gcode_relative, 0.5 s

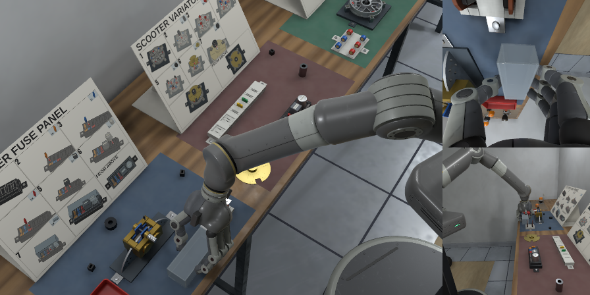R 324 655 40, -18 42 -89, -92 -40 0, 50, tips 0 -37 176, 30 35 178, 0 35 178, -30 36 178. Camera -200 908 1253, 50 -31 -81, -52 -85 0

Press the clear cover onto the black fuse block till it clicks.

G91 G1 X11.7 Y-23.6 Z60.0 A0.0 B0.0 C0.0 S34.5
M100 (thumb) 0.0 2.1 -1.1
M100 (index) 0.0 -3.0 -1.5
M100 (middle) 0.0 -3.0 -1.5
M100 (ring) 0.0 -3.5 -0.6
